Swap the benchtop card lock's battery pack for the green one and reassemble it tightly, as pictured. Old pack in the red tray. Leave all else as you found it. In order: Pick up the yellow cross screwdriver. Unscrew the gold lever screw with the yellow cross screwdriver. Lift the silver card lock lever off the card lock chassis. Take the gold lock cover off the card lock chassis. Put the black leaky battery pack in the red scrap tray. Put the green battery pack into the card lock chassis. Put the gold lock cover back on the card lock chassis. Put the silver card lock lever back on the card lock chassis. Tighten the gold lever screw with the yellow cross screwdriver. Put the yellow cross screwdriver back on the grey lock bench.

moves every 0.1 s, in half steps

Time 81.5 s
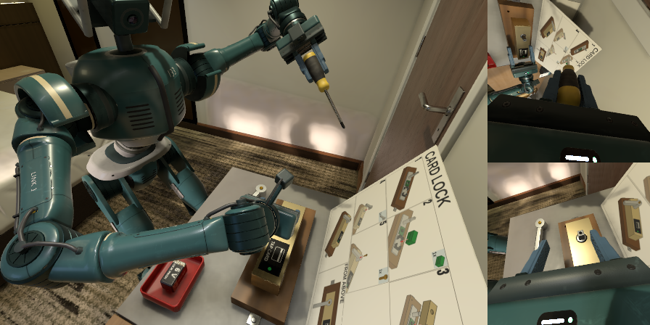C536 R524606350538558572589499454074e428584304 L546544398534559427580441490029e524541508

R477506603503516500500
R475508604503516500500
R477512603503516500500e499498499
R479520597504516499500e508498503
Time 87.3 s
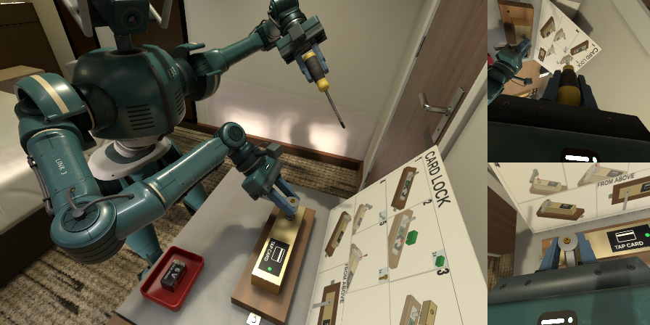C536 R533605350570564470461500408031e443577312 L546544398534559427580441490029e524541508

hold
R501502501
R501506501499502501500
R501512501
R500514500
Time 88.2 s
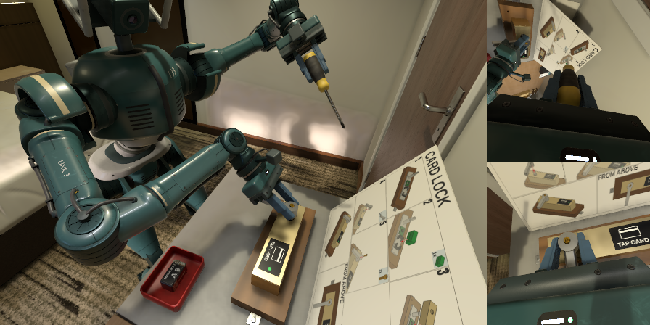C536 R533609350570565469460499408031e443580312 L546544398534559427580441490029e524541508

R500514500
R501514501
R501508501
hold
hold
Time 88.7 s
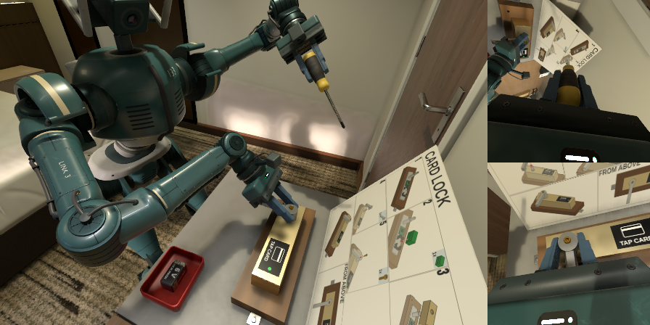C536 R533612351570564469460499408031e443581313 L546544398535559427580441490029e524541508

R500504500501500501517
hold
hold
hold
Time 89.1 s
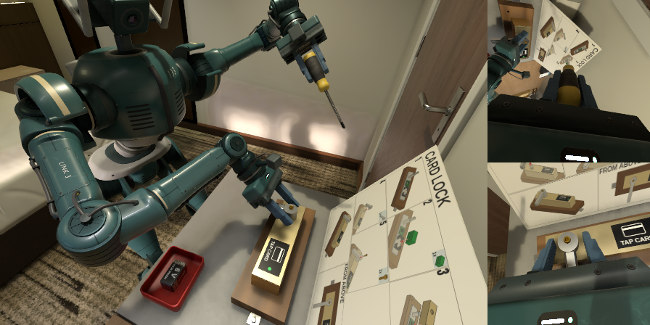C536 R533612351569565469460500408048e443581313 L546544398534559427580441490029e524541508

R500498500
hold
R499492501 L496504484506498506500
R490482504e500484494 L488514459515496513500
R484476504499494499510 L480526430525494520500e525432413
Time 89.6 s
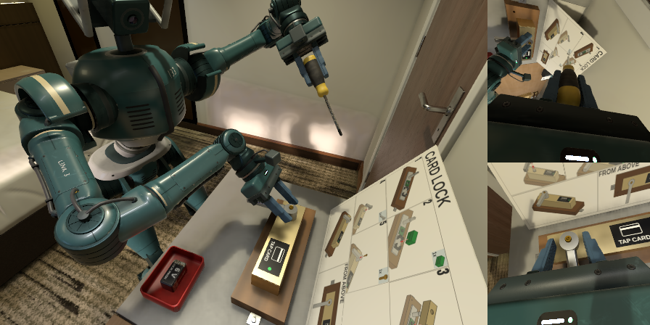C536 R532609351570565470460500408048e443580312 L544546392532566432584447488029e526537503

R480476502500484497500 L472534410533492526500
R480480500502476496500 L468536397540488528500
R480486497502468496500 L466538395542488529500e501428336
R482490495500464494500 L466536395542486529500e483442328
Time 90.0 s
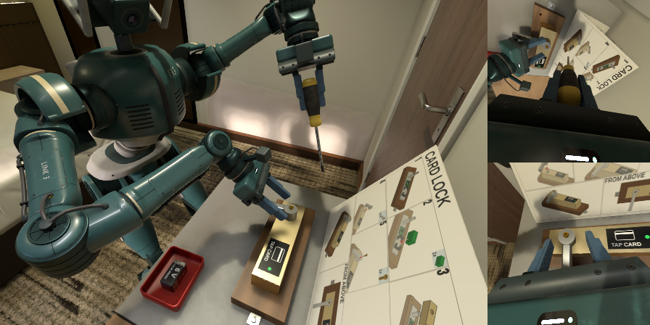C536 R528606351576563484479501402058e435577306 L538555371519589458594471483029e529521473

R483492497500464492500 L467532396542486526500e471466323
R483492497500464492500 L470538405542486524500
R480492497500464492500 L472542422542486524500
R482492498499468490500 L480540450535486519500
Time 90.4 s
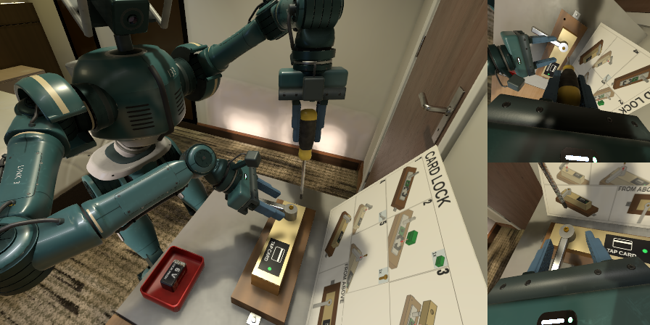C536 R524604350582557505505501400058e422576300 L531563352504599490599494488029e522519436

R486494497500476492500 L489532480525490512500
R492496500500484494500 L497520500515494507500
L500508503
hold
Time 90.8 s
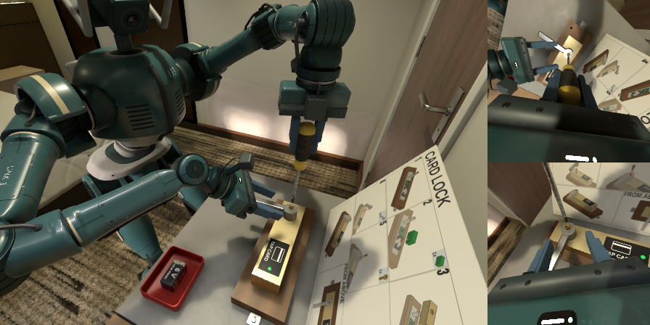C536 R522603350583554512515500401058e416575297 L530567351500600500600500492029e519522425

hold
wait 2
L501508501
L500516503
L500516503
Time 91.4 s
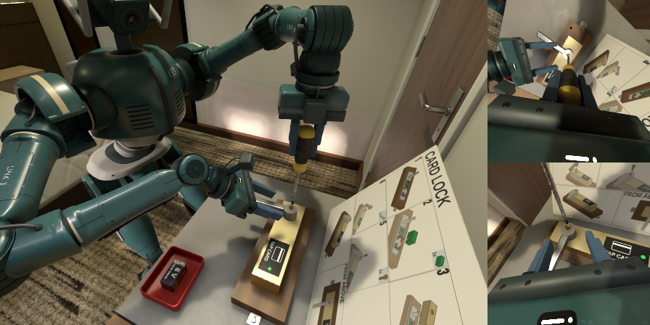C536 R522603350583554512515500401058e416575298 L530569352500600500600500492029e520523426

L500512500
L500512500
L500514500500508500500
L501510499500550500500
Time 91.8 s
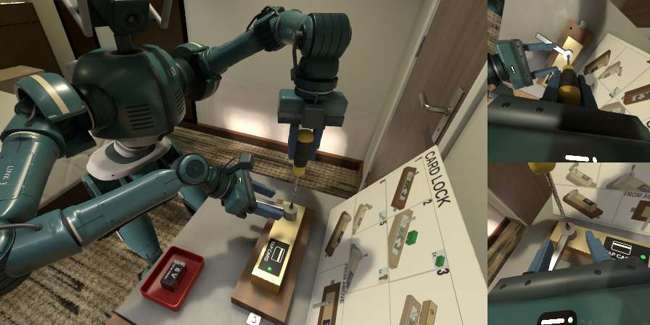C536 R522603350583554512515500401058e416575298 L530571352500600500599500489029e521524426

L504508499500594500500
L503508497500616500500
L503508497499622499500
L503508497499624499500
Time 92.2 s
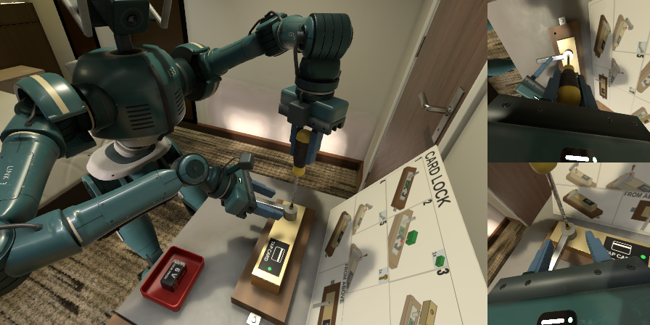C536 R522603350583554512515500401058e416575298 L530571351500600500555500416029e522527425

L503508497500624500500
L502508496500622500500
L500508497499622499500
L500508497499624499500
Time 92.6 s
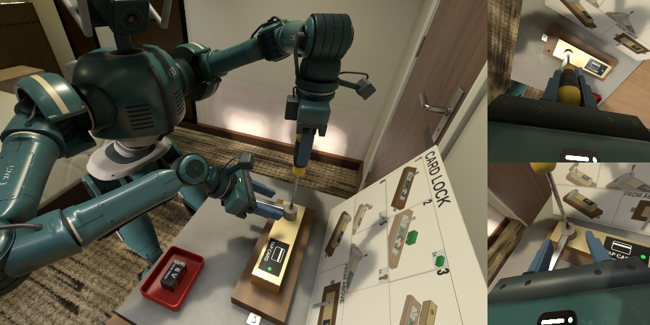C536 R522603350583554512515500401058e416575298 L530571350500600500469500405029e523530424

L500508497500624500500
L499508499500622500500
L497508500499622499500
L497508500500622500500
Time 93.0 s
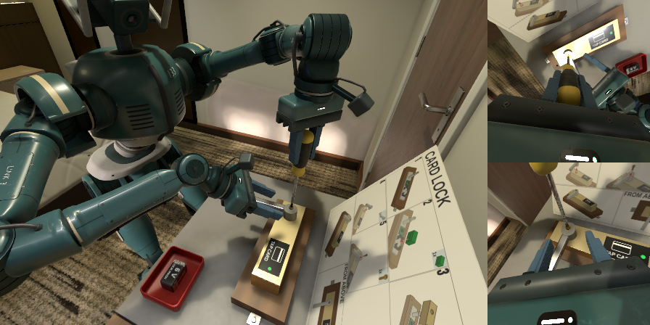C536 R522603350583554512515500401058e416575298 L530571350500600499406500465029e524532424

L499508499500622500500
L497508500500622500500
L499508501500622500500
L500508503500622500500e504506502
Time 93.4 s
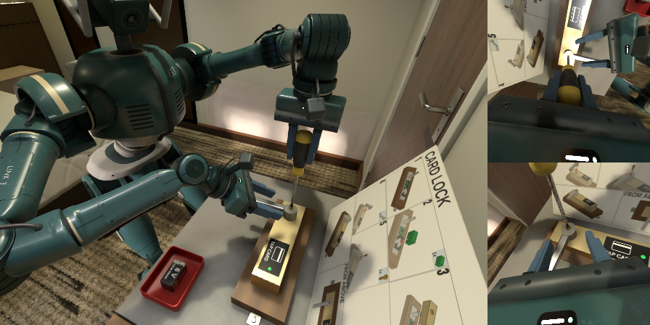C536 R522603350583554512515500401058e416575298 L529571350500600500414500551029e525535423

L500508503500622500500e504506504
L500508503500624500500
L500508503500622500500
L501508504500622500500
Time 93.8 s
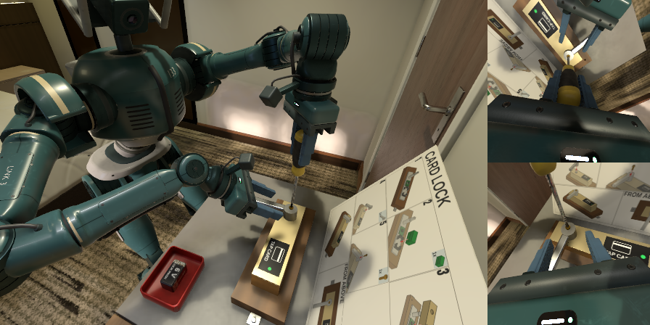C536 R522603350583554512515500401058e416575298 L529571351500600500486500599029e525536424

L501508504500624500500
L503508503500622500500
L503508503501622499500
L503508503501622499500
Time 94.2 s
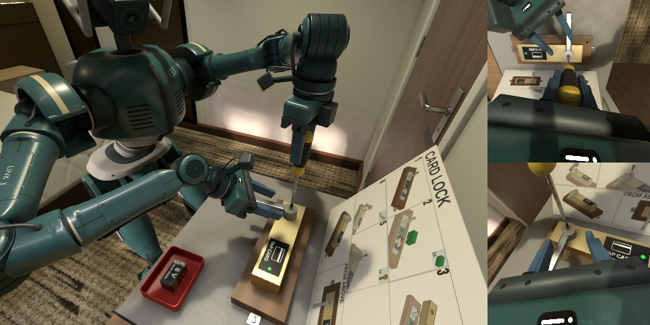C536 R522603350583554512515500401058e416575298 L529571351500600500569500572029e526538424

L504506502500614500500
L504498502500574500500
L501490501501520499500
L500488500501458499500
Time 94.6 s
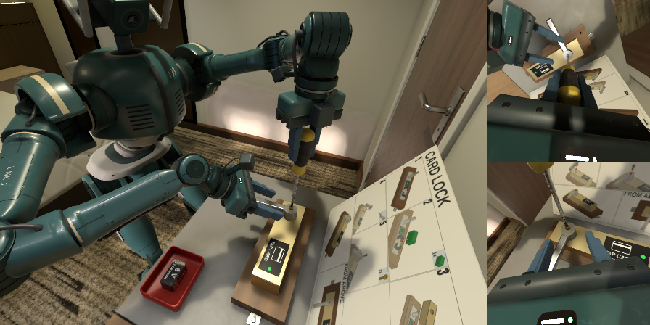C536 R522603350583554512515500401058e416575298 L530570352500600500591500542029e526538424

L496492498501410499500e491474503
L497498497500388500500e493472507
L497498497500386500500
L499500499499384501500
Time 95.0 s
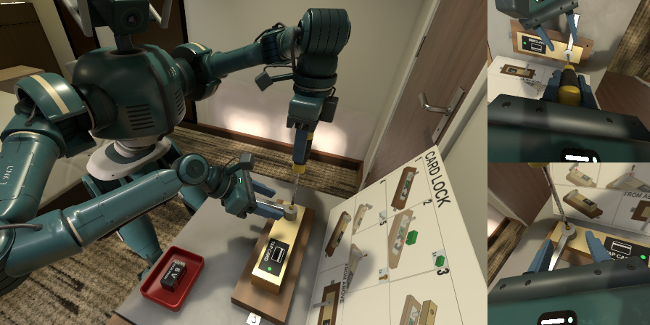C536 R522603350583554512515500401058e416575298 L529569351500600500532500595029e525534424

L499500499500384500500
L500498497501384501500
L499498496501386501500
L502500496500384500500e493486501
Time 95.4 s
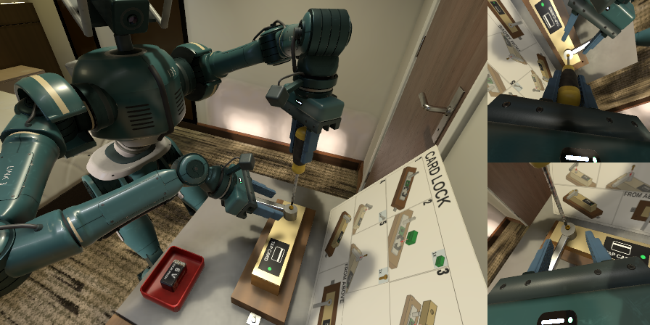C536 R522603350583554512515500401058e416575298 L529569350500600500450500587029e524532424

L501500499500386500500
L501498499500384500500
L503498497500384500500
L503500497500384500500
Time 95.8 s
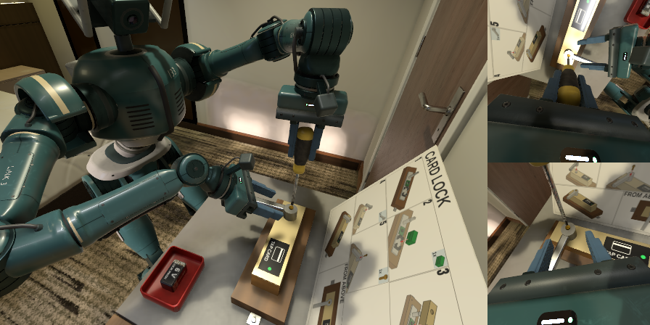C536 R522603350583554512515500401058e416575298 L530569350500600500402500518029e523530424

L503500500501384501500
L503500500501386501500
L503500500500384500500
L503498500500384500500e491482503
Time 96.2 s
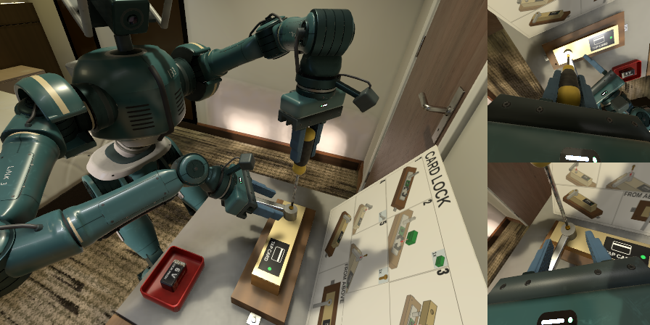C536 R522603350583554512515500401058e416575298 L530569350500600500422500438029e522528424

L503498503501384501500
L501498501501384501500
L500500503501384501500
L500500503501386499500
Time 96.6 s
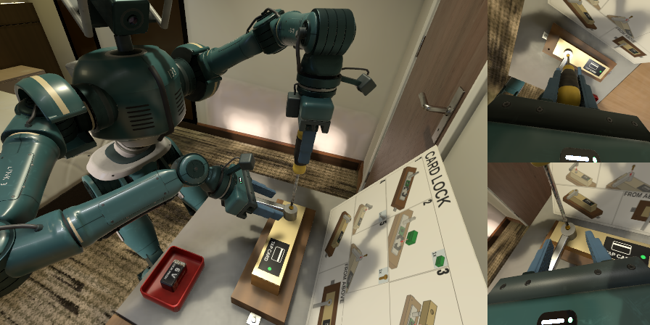C536 R522603350583554512515500401058e416575298 L530569351500600500496500400029e520525425

L500500503501394499500
L500500503501432501500
hold
L500498500500496500500
